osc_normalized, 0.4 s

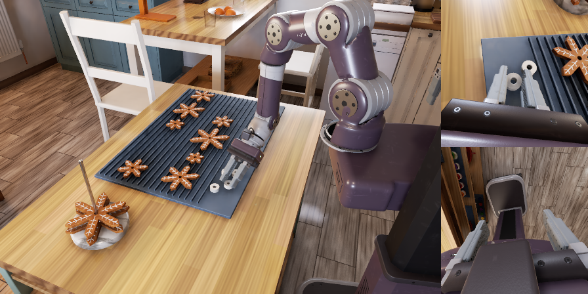R 256 -111 274, 0 0 -100, 0 -100 0, 94. L 106 476 39, -66 43 -62, 54 84 1, 26. Base. Camera -619 405 693, 80 11 -59, 14 -99 1

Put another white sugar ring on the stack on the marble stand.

[0.001, 0.000, 0.000, 0.000, 0.000, 0.000, -1.00, -0.145, 0.247, 0.409, 0.008, -0.007, -0.071, 0.54, 0.000, 0.000, 0.000]
